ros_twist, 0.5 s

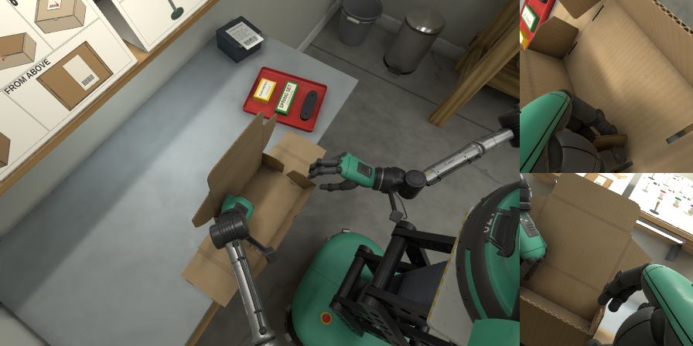R 378 -58 89, 62 32 -71, 74 7 67, 40, tips 16 22 124, 24 76 125, 6 76 125, -10 40 64, -21 39 58. L 512 148 20, 26 21 -94, -9 98 19, 0, tips 23 -39 125, 25 -52 124, 4 -45 120, -10 -43 56, -21 -42 50. Base. Camera 355 321 814, 20 -38 -90, -83 -55 5

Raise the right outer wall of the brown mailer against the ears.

right_twist: {linear: {x: 0.011, y: -0.188, z: -0.019}, angular: {x: 0.21, y: 0.14, z: -0.57}}
right_gripper: {position: 0.041}
right_thumb: {thumb_x: -0.002, thumb_y: -0.012, thumb_z: 0.002}
right_index: {index_x: 0.000, index_y: 0.003, index_z: 0.000}
right_middle: {middle_x: 0.000, middle_y: 0.003, middle_z: 0.000}
right_ring: {ring_x: 0.000, ring_y: 0.000, ring_z: 0.005}
right_little: {little_x: 0.000, little_y: 0.001, little_z: 0.006}
left_twist: {linear: {x: 0.000, y: 0.000, z: 0.000}, angular: {x: 0.00, y: 0.00, z: 0.00}}
left_gripper: {position: 0.000}
left_thumb: {thumb_x: 0.000, thumb_y: 0.000, thumb_z: 0.000}
left_index: {index_x: 0.000, index_y: 0.000, index_z: 0.000}
left_middle: {middle_x: 0.000, middle_y: 0.000, middle_z: 0.000}
left_ring: {ring_x: 0.000, ring_y: 0.000, ring_z: 0.000}
left_little: {little_x: 0.000, little_y: 0.000, little_z: 0.000}
cmd_vel: {linear: {x: 0.000, y: 0.000}, angular: {z: 0.000}}
